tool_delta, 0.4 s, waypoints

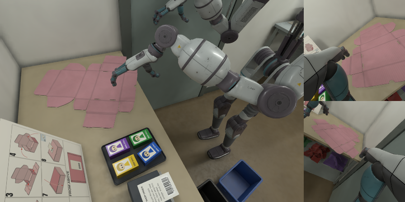R 150 468 1052, 0 100 0, -96 0 -29, 119, tips 21 -45 130, 30 160 131, 6 160 132. L -37 540 600, 0 100 0, 96 0 29, 119, tips 21 45 130, 30 -160 131, 6 -161 132. Base. Camera 1474, 5 75 66, 100 -7 0

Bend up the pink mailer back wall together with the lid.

R501498593501500500500t500500500i500500500m500500499 L501499499500500500500t500500500i500500500m500500500 B500500500
